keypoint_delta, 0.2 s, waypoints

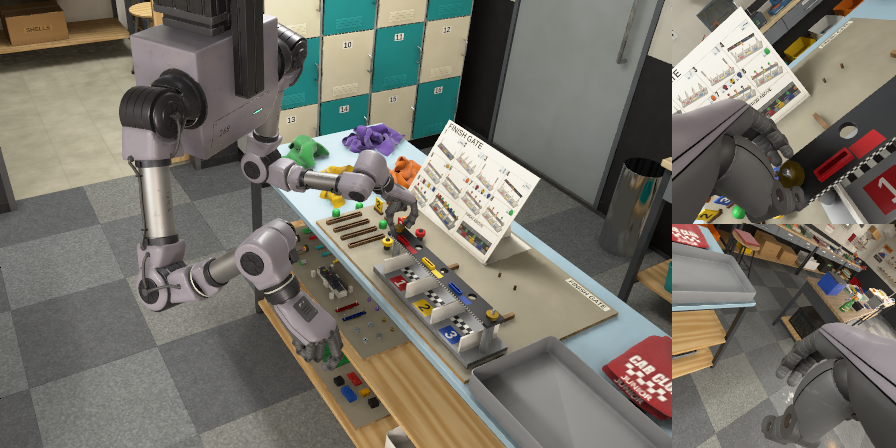R -1 879 854, 0 100 0, 87 0 -50, 43, tips 15 18 124, 23 76 125, 5 76 125, -11 40 65, -27 38 59. L 224 1033 1510, 0 100 -2, -91 -1 -42, 32, tips 15 -23 124, 23 -70 125, 5 -70 125, -11 -40 66, -27 -38 59. Base. Camera 1203, 2 57 82, 100 -4 0

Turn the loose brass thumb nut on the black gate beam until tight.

R500500500504501498497501503t500500500i500501500m500500500r500500500l500500500 L501500499517500488482500519t500500500i500500500m500499500r500500500l500500500
